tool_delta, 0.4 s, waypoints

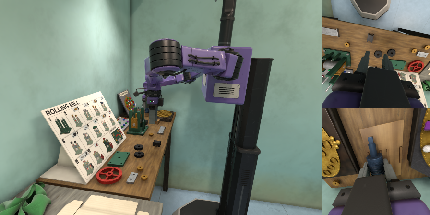R -94 416 1514, 0 100 0, -99 0 15, 42. L -27 298 883, 0 100 0, -16 0 -99, 40. Base. Camera 452, 1 25 97, 100 -4 0

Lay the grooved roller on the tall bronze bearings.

R505500472500500495487 L500500500 B500500500
